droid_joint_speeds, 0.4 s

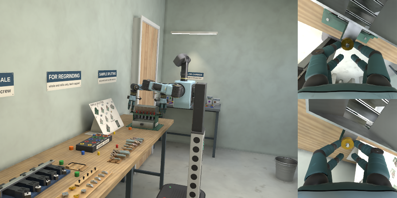R joints 81 24 -80 72 -103 85 112, 588 -102 166, 13 6 -99, -43 90 0, 25, tips 19 -20 132, 19 21 132, -19 18 131, -19 -17 131. L joints 96 -7 -98 105 -86 80 46, 258 -118 164, 0 0 -100, 42 -91 0, 24, tips 18 20 132, 19 -20 131, -19 -17 131, -19 17 131. Torso joints 773. Base. Camera -286 2220 623, 28 -95 -14, -96 -29 5

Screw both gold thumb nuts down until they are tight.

[0.00, 0.00, 0.00, 0.00, 0.00, 0.01, 0.01, 0.93, -0.001, 0.056, -0.031, 0.000, -0.082, -0.051, 0.000, -0.077, -0.046, 0.000, 0.079, -0.047, 0.00, 0.01, 0.00, 0.00, 0.00, -0.01, -0.01, 0.94, 0.000, -0.053, -0.031, 0.000, 0.079, -0.048, 0.000, 0.076, -0.044, 0.000, -0.075, -0.043, 0.000, 0.000, 0.000, 0.000]
